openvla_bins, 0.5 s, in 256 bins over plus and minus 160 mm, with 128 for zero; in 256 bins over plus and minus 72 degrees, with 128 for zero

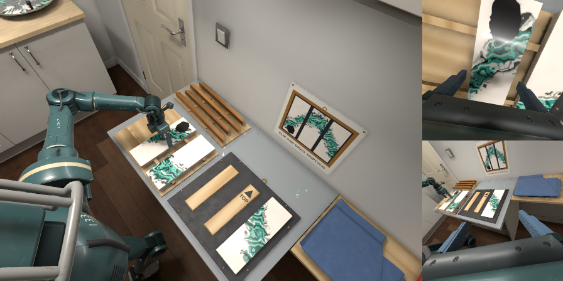R 77 488 458, 24 -44 87, 94 34 -9, 110. L -222 -19 1082, 1 56 83, 65 62 -43, 110. Base. Camera 958, -1 -56 -83

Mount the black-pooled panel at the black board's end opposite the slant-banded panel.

128 128 128 128 128 128 255 128 139 145 128 128 128 255 128 128 128
